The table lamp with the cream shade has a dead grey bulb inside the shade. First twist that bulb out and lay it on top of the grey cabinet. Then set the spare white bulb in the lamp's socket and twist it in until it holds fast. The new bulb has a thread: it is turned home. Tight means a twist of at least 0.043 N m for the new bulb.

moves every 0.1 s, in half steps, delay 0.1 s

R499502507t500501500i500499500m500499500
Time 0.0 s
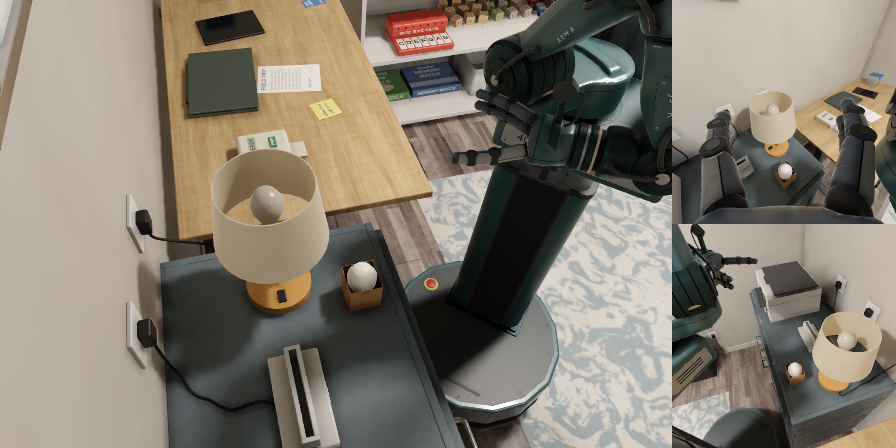C551 R548619387408510539539499592106t500437622i510562623m490562623e589562395

R500504506487502502500t500509500i500491500m500491500
R493506507466502506500t500512500i500488500m500488500
R482508510439506511500t500511500i500489500m500489500
R473512513415510516500t500507502i500495501m500495501
R469514515403516517500t500499500i500499500m500499500
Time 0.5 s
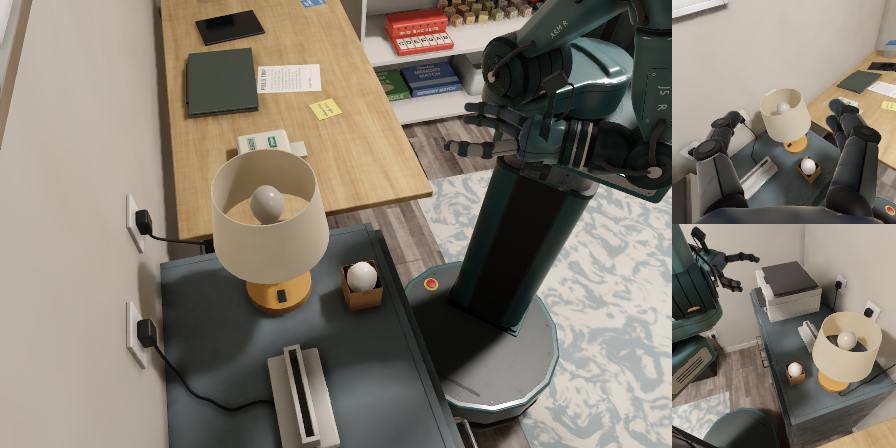C551 R545621388409517538541530586087t500448623i510550624m490550624e587561398

R469516515400518517500t500499499i500499499m500499499
R468516513400522517500t500500498
R468514513400526514500t500507500i500496500m500496500
R469514512400528514500t500522500i500484501m500484501
R471514513401530513500t500500499i500501500m500501500
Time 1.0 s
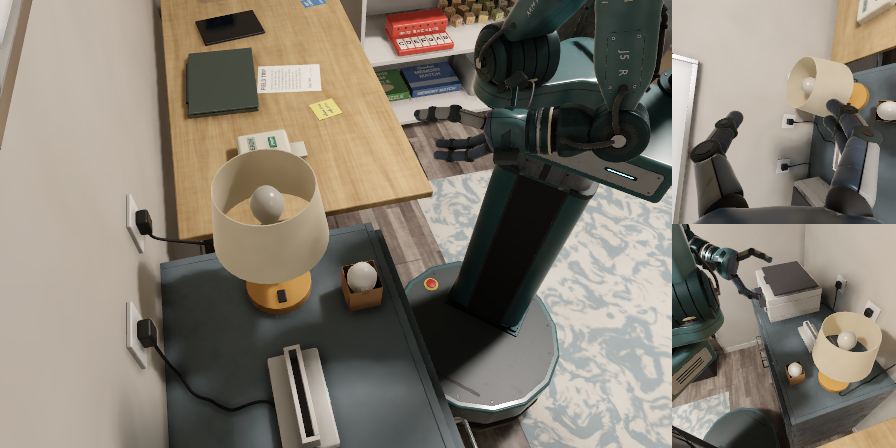C551 R536625390412534532541589518081t500452623i510547623m490547623e579559409

R469514515403534512500t500495499
R469514515404538510500t500489499
R469514512403540509500
R469514512404544507500
R469514512407546504500
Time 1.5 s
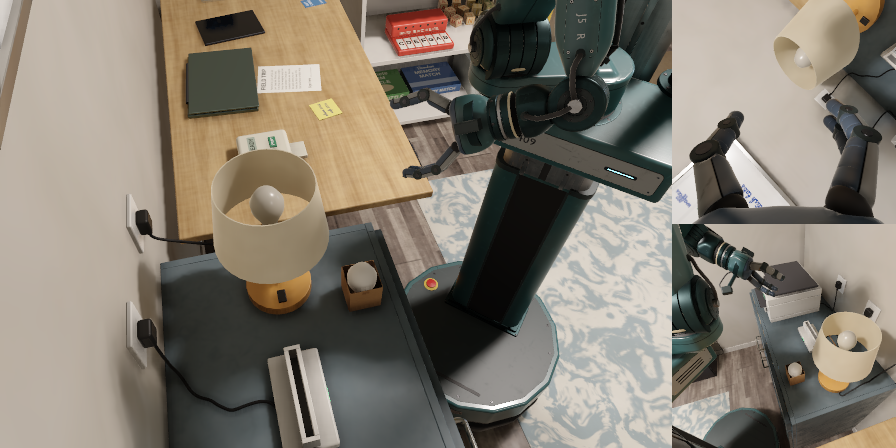C551 R526629392417550524521569431084t500450622i510549623m490549623e573557421

R469514512408548503500
R469514512410552504500
R468514513411554503500
R469514512412556499500e482512499
R471514513414558497500
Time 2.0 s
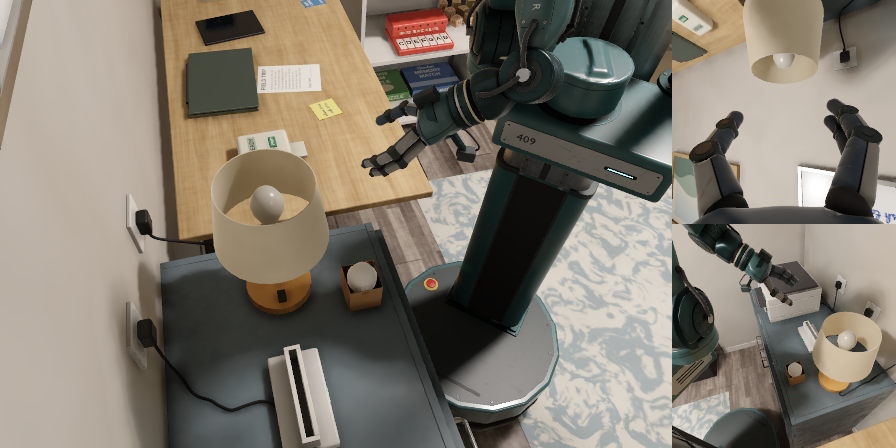C551 R517633395424563515476494403085t500450622i510549623m490549623e570556431

R471514513415560496500
R469516512418564493500
R468516510421566490500
R468516510422568489500
R468516513425570486500
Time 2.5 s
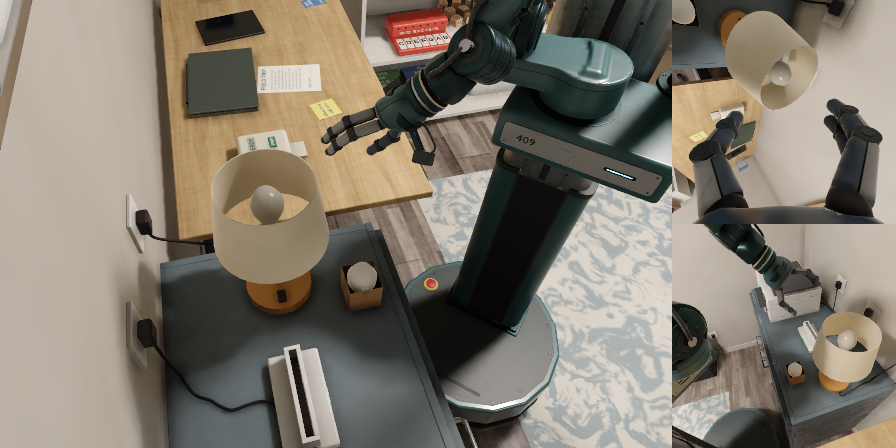C551 R508637397433574505431440460085t500450622i510549623m490549623e569557438

R468516513429572484500
R466518512433574483500
R463520512436576480500
R462522511442578477500e443526467
R462522511444580474500
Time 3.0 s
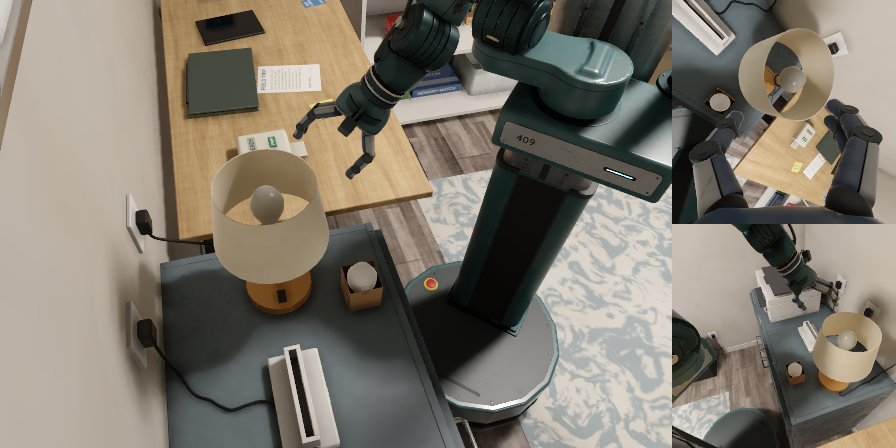C551 R498642399446584497426455549085t500450622i510549623m490549623e564558440

R463524515450580471500
R461526512458582468500
R458530509467584465500
R456534511475584462500
R459534511484578462500
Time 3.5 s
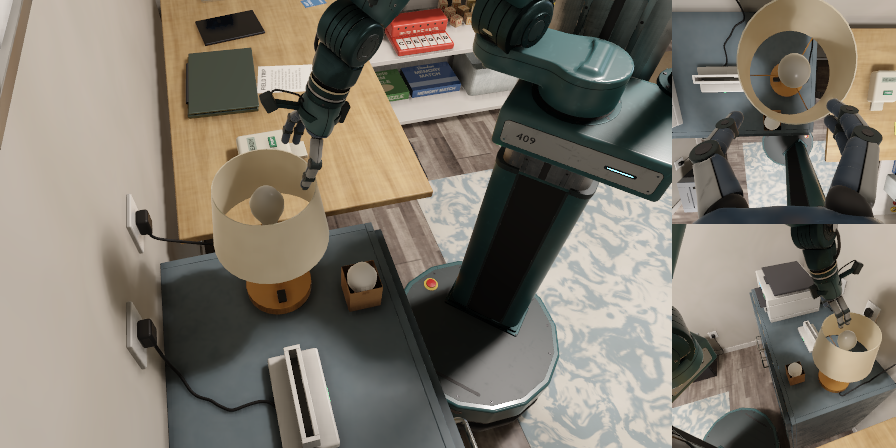C551 R486649402469595495480499598085t500450622i510549623m490549623e551563437

R463532512489572465500
R470528510495562470500
R478522509500552477500
R485516507503538483500
R492512506503528489500
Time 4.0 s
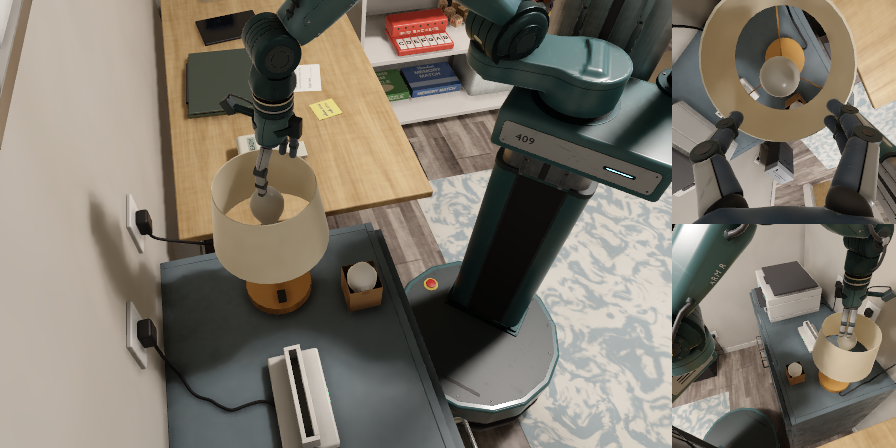C551 R477656404495600499539503592085t500450622i510549623m490549623e533574430

R497510506501518493500
R501506504501510496500
R504502504
hold
hold
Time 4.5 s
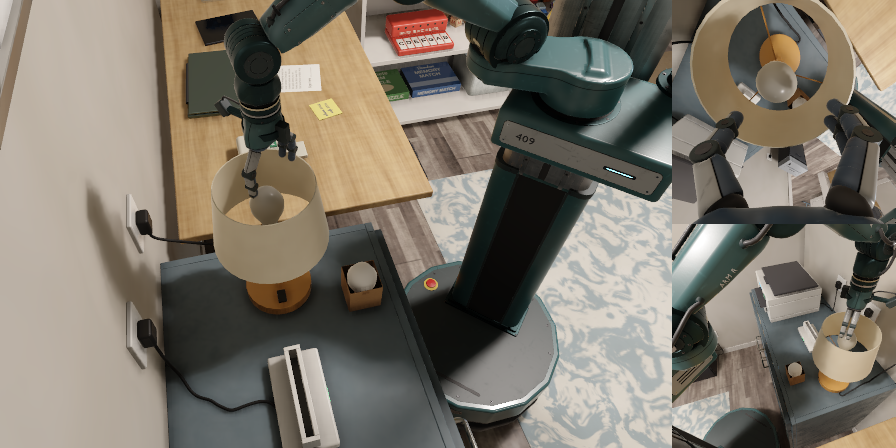C551 R475658405501600501549499587085t500450622i510549623m490549623e528578428

hold
R501516501500518500500
R496532499499536501500
R491548497499548501500
R490558499499548501500t500504500i500496500m500496500e464566465
R497560500499534501500i500498500m500498500
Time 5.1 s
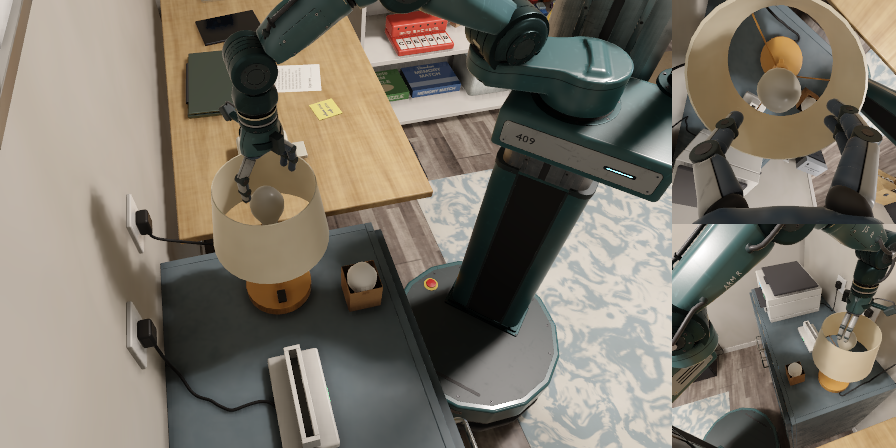C551 R473664404501600500567499574085t500450622i510549623m490549623e525582427

R504554504499516501500t500508501i500495501m500495501
R507540504t500500501i500499500m500499500
R509528503t500503500i500496500m500496500
R507514501t500501500i500496500m500496500
Ri500496500m500496500
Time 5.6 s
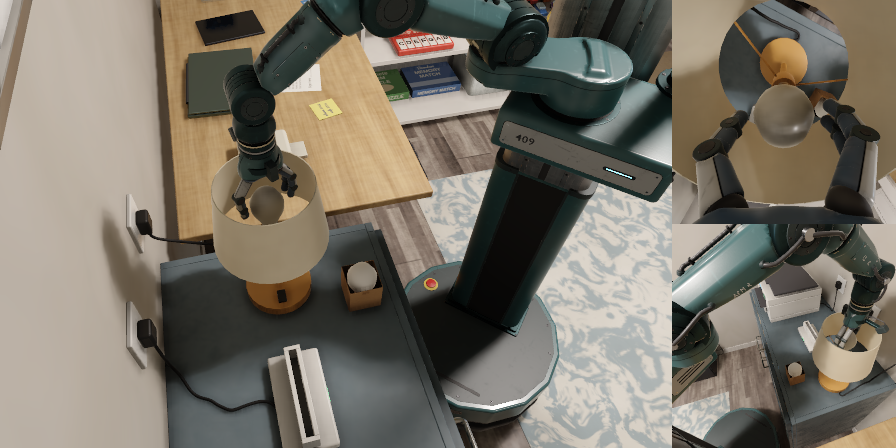C551 R472676404500600500578500562076t500455623i510545623m490545623e522589426

Rt500502500i500496500m500496500
Rt500503500i500496500m500496500
Ri500496500m500496500
R509500503t500503500i500496500m500496500
Rt500503500i500495500m500495500
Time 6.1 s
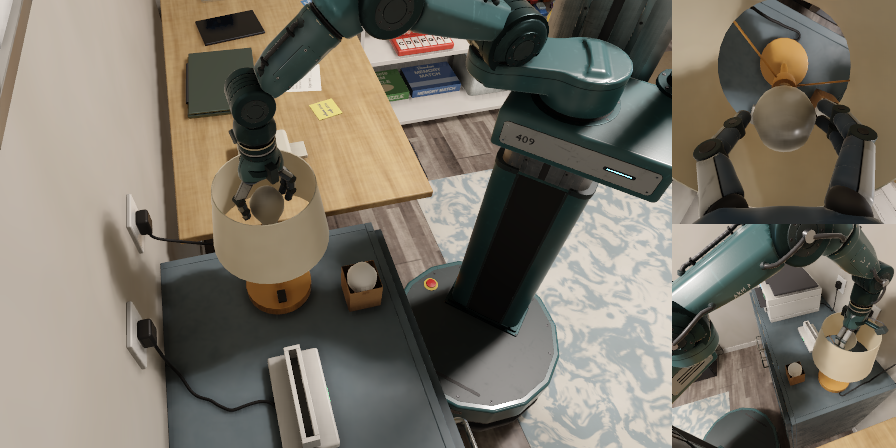C551 R472677404500600500578500563066t500459623i510539623m490539623e521589425

Ri500495500m500495500
Rt500503500i500495500m500495500
Rt500503500i500495500m500495500
Rt500503500i500500499m500500499
Rt500499500i500501500m500501500
Rt500503500i500497500m500497500
Rt500506500i500494500m500494500
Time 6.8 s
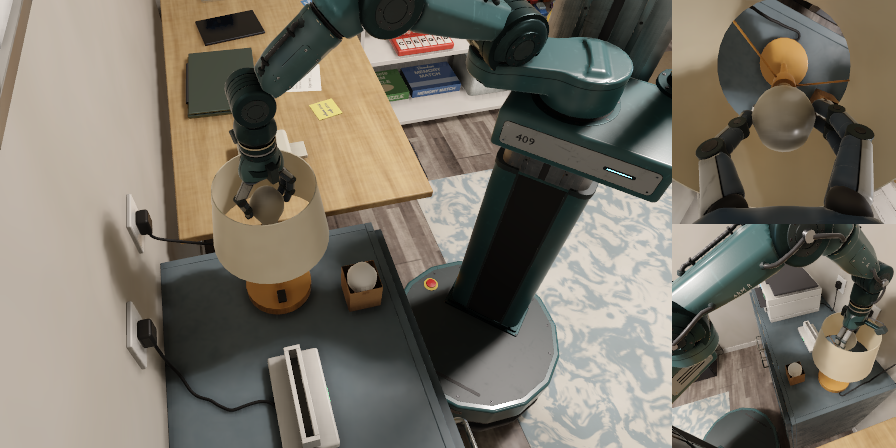C551 R472677404500600500578500563058t500462623i510535623m490535623e521589425

Rt500506499
Ri500494499m500494499
Rt500505499
hold
R506500503501494501500
R507500504501464501500
R507498504501428501500
R507498504499402501500
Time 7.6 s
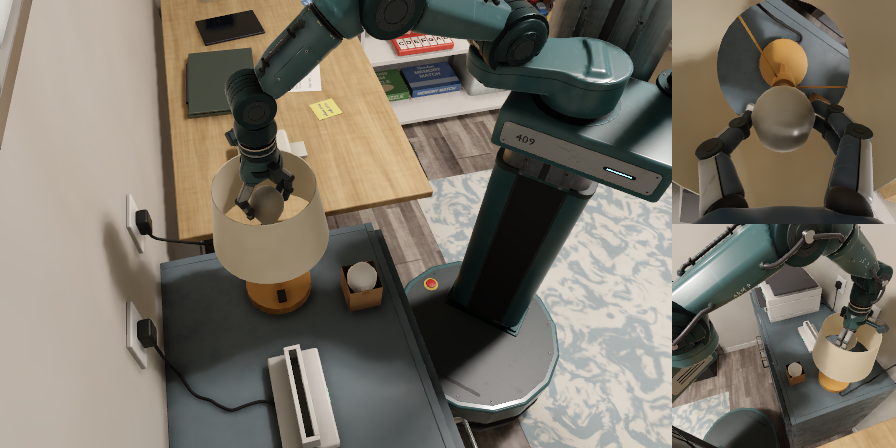C551 R472677404500600500566500575055t500463622i510533623m490533623e521589425

R509498503499390501500e490536482
R507498501500386500500e491538480
R506498503500384500500
R507498501499384501500
R509498503499386501500
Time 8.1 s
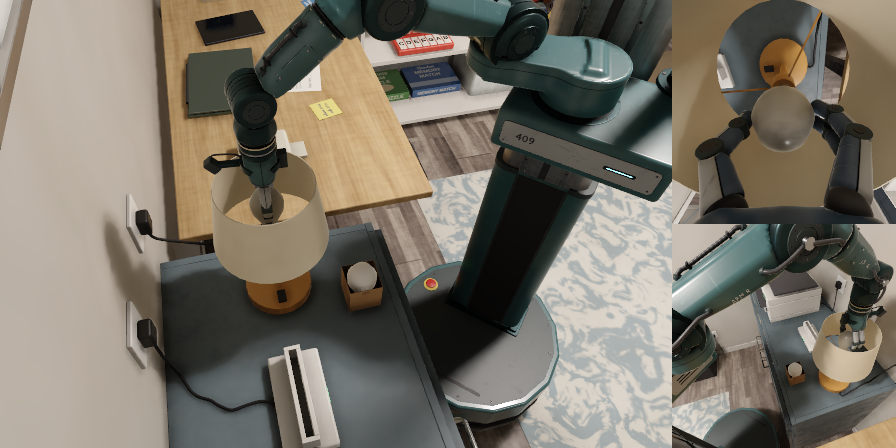C551 R471677404500600500471500596055t500463622i510533623m490533623e522591427

R509498503500386503500e491536480
R509498503501386501500
R509498503500386500500
R507498501500386500500
R509498503499384501500
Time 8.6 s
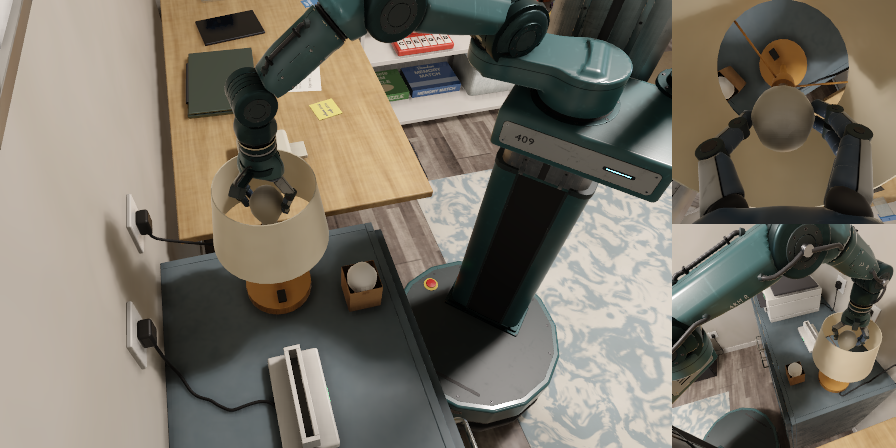C551 R471677404499600499403500523055t500463622i510533623m490533623e523592428

R509498503499384501500e487540479
R507498504500386500500
R507498504500386500500
R509498503499386501500
R509498503499386501500
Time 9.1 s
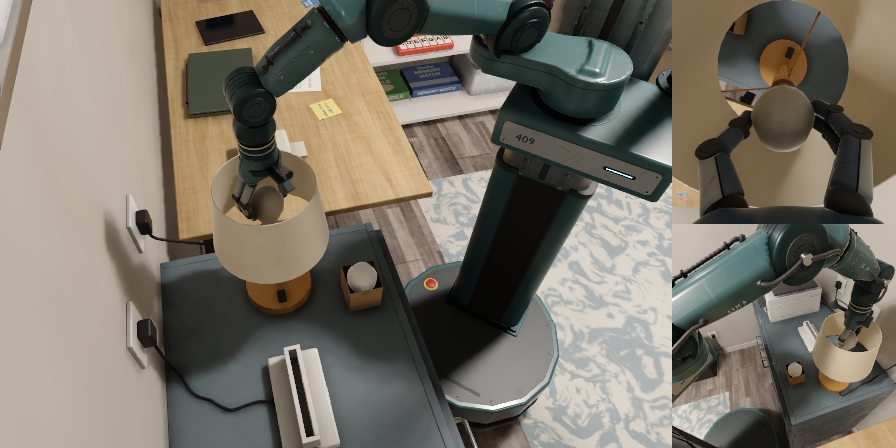C551 R471676404500600499432499427055t500463622i510533623m490533623e523595429

R509498503500384503500
R507498504500384503500e488536475
R509498506500386500500e485540475
R509498506500386500500e483536472
R507500504500386500500e484532471
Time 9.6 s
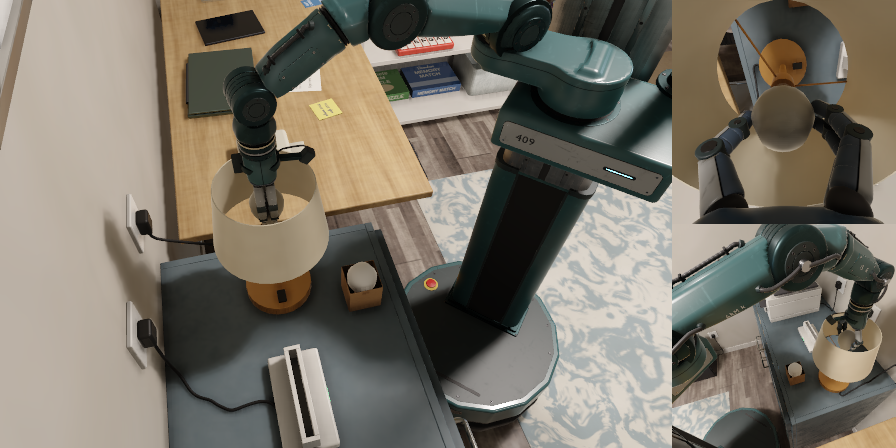C551 R472676404501600499529499404055t500463622i510533623m490533623e524597430

R507498504499386501500e485530472
R509498506499384501500e487530473
R509498506499386501500
R507500504501394501500
R507500504501410501500t500504500i500497500m500497500
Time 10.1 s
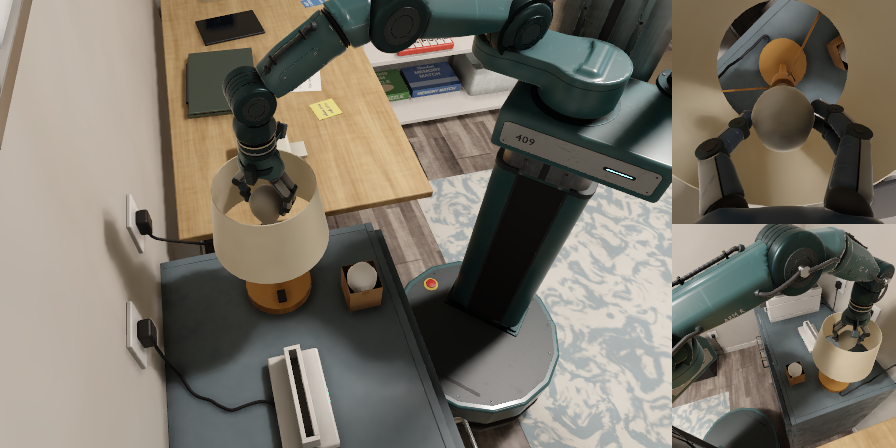C551 R472676404501600500597499477055t500463622i510533623m490533623e524598431

R507498504499446501500t500501500i500499500m500499500
R507500504499480501500t500499500i500501500m500501500
R509500503500496500500t500498500i500502500m500502500
Rt500496500i500503500m500503500
Rt500495500i500504500m500504500
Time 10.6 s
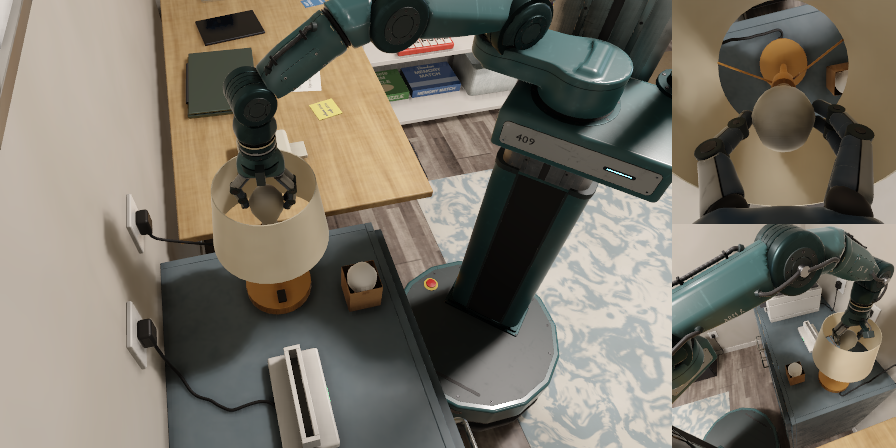C551 R472676404500600500599500511059t500462622i510535623m490535623e524598431

Rt500494500i500508500m500508500
Rt500496500
hold
hold
hold
hold
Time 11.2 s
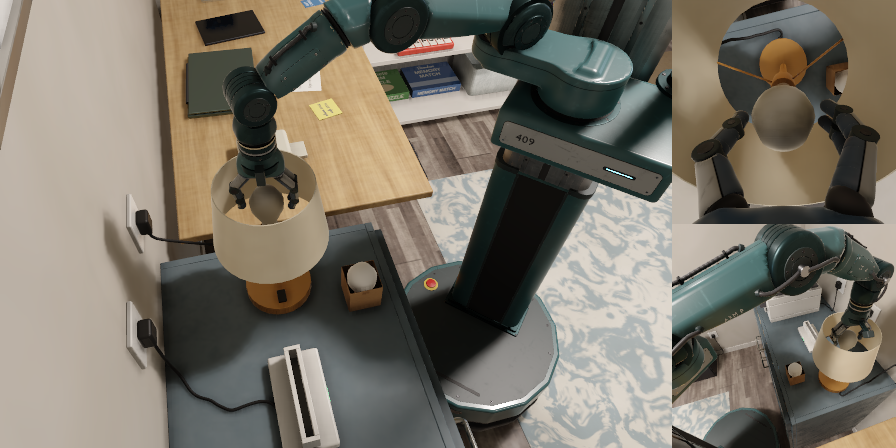C551 R472676404501600500599499510072t500456622i510543623m490543623e524598431

R507500504500506500500
R507500504500536500500
R510500504500568500500e485524472
R510500501500592500500e487522471
R509500503500602500500e482524469
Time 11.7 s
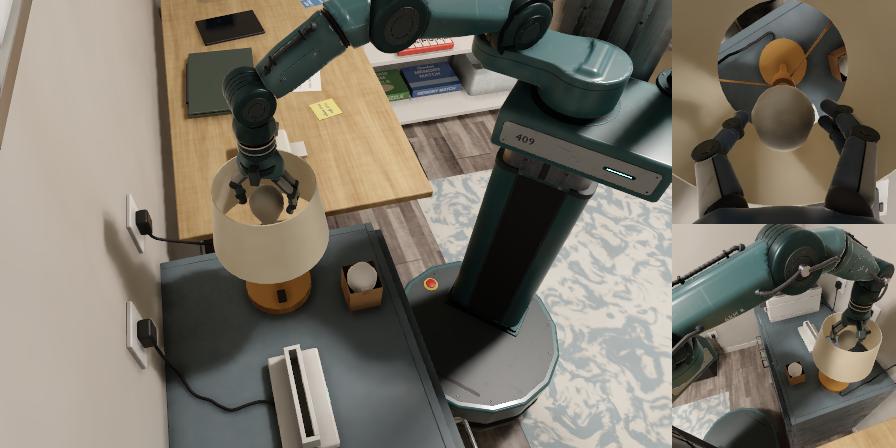C551 R472676404501600500597499477073t500456622i510543623m490543623e524598431

R509500503500600500500
R509500503500586500500t500507500i500496500m500496500
R509500503500552500500i500495500m500495500
Ri500495500m500495500
R507500504499504501500t500502500i500495500m500495500
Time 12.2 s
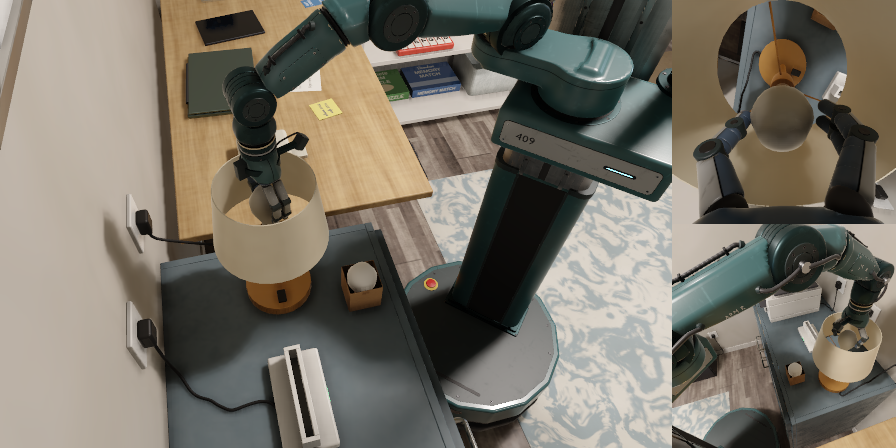C551 R472676404501600500560499420064t500461622i510540623m490540623e524597430

Rt500496500i500495500m500495500
R509500503i500495500m500495500
Ri500495500m500495500
Ri500495500m500495500
Ri500495500m500495500
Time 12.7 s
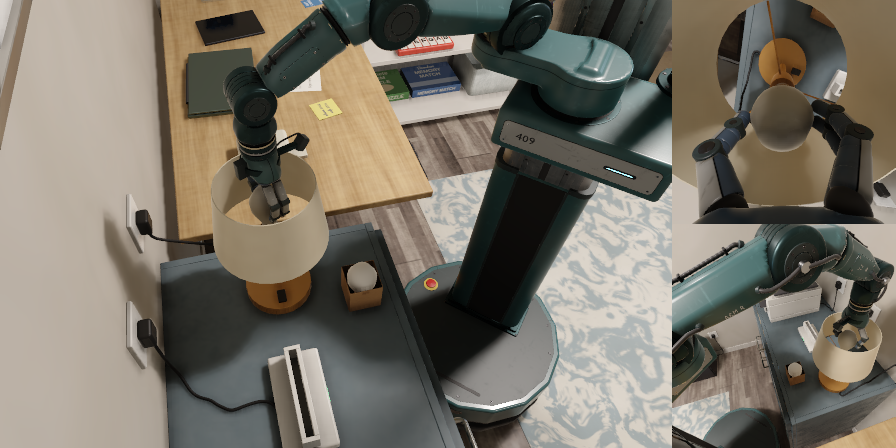C551 R472676403501600499559499419061t500458622i510533623m490533623e524597430

Ri500501500m500499500
Rt500506500i500498500m500498500
Rt500509500i500496500m500496500
Rt500508500
Ri500494499m500494499
R509500503500494500500t500505500
R510500504500464500500
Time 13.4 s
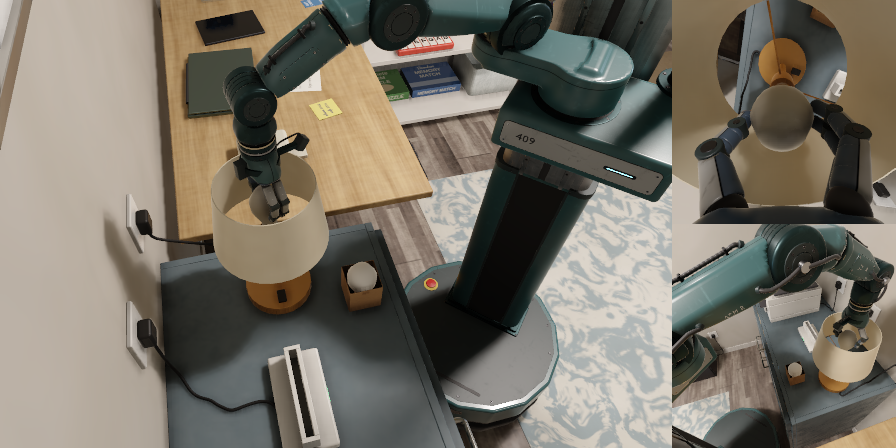C551 R472676403501600499559499419056t500462622i510532623m490532623e524597430

R509500506500430500500t500506500
R509498506500406500500
R509498506500398503500e487532473
R509500506500402503500e487534473
R509498506500414500500e485532472
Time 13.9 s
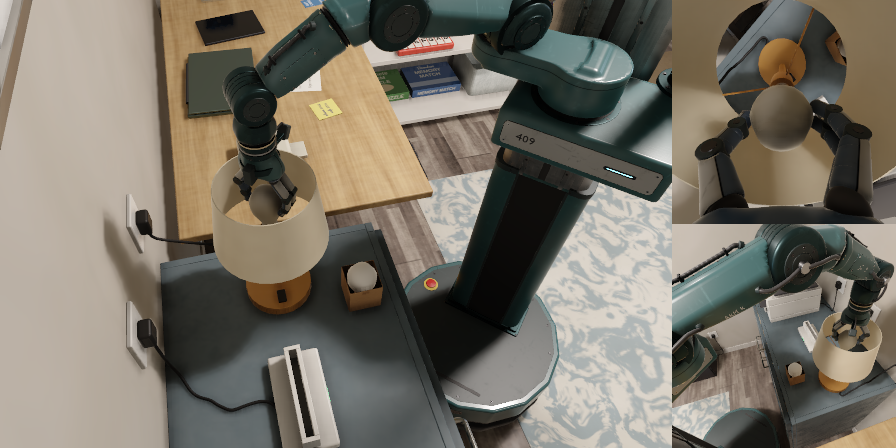C551 R472676404501600500595499470056t500462622i510532623m490531623e524598431

R507492504500446500500
R507484504
R510470504
R510460504
R507456504
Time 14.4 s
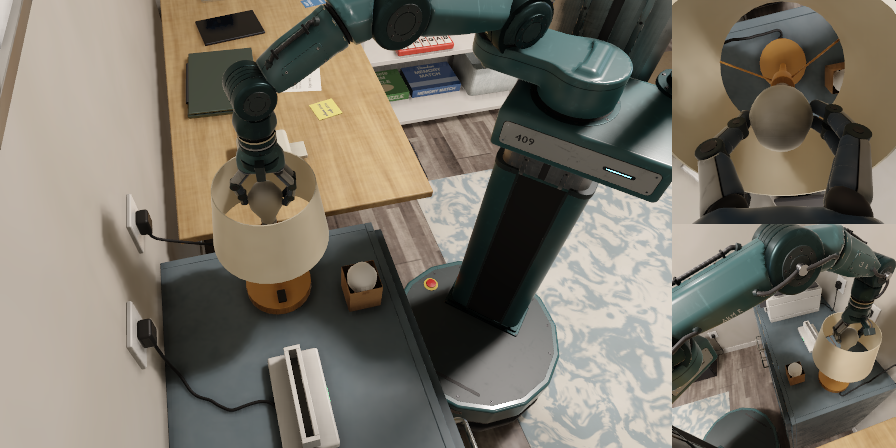C551 R472672404501600500599499510056t500461622i510532623m490531623e525597431

R507458504
R507468504
R509482503
R509494503
R509498503
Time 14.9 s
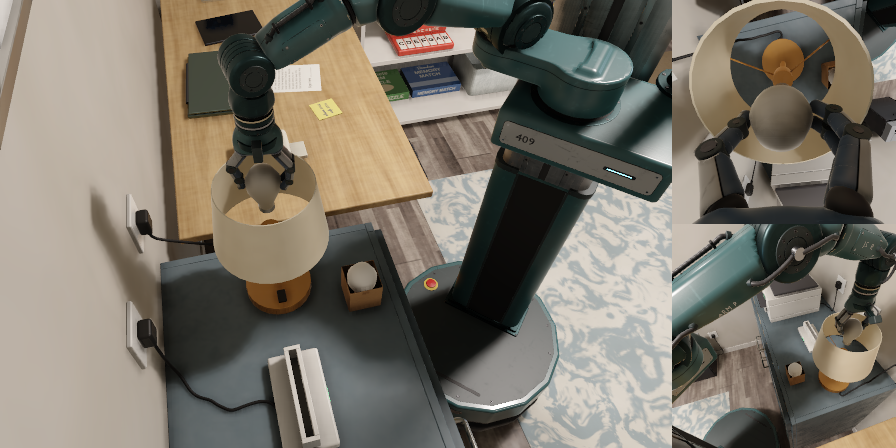C551 R472663404500600500599500510056t500461622i510532623m490531623e526592432

hold
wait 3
R510502504
R511502505
hold
hold
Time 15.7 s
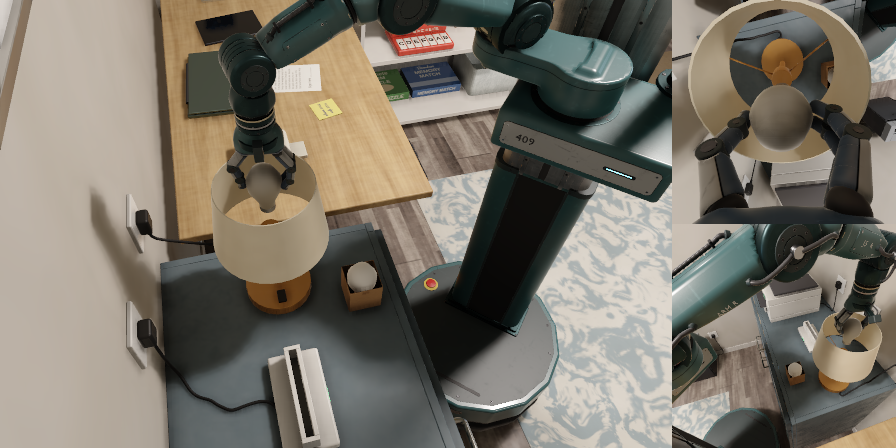C551 R473663404500600500599500510056t500461622i510532623m490531623e527592432

hold
R510482501497502511500t500505500i500496500m500496500
R513460498493506524500
R520436494489510540500t500504500
R528422488485512547500m500496500e562440502
R546428467481514543500i500496500e563432489
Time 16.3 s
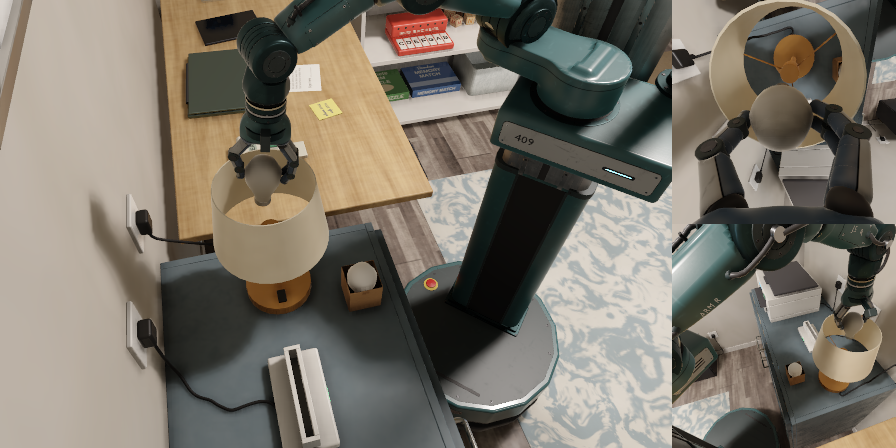C551 R473655403484599497599516506056t500461622i510532623m490531623e536584436

R563446447478514534500m500497500e555440475
R572472431478512520500i500497500e538464464
R578492428479510507500e519476452
R581508431480508500500
R581516431483508497500
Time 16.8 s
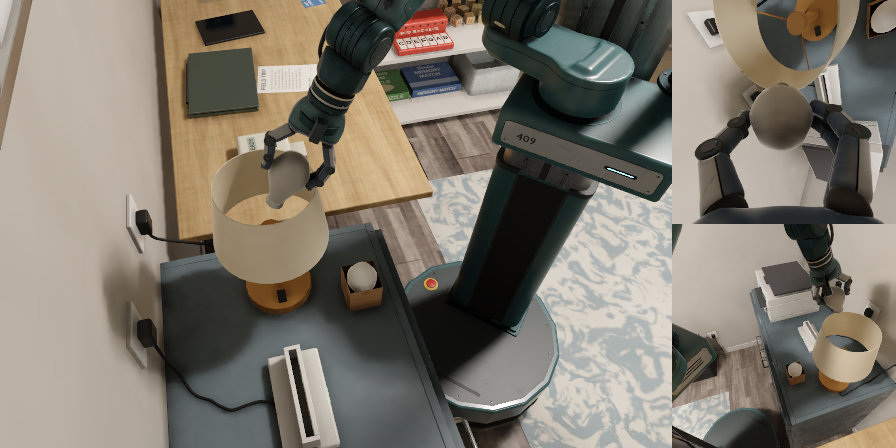C551 R488643388457589483590541489056t500461623i510532623m490532623e554566436

R577534435487510493500
R571558441491512486500
R554586452500512480500
R540604464505512477500
R532612470508514474500
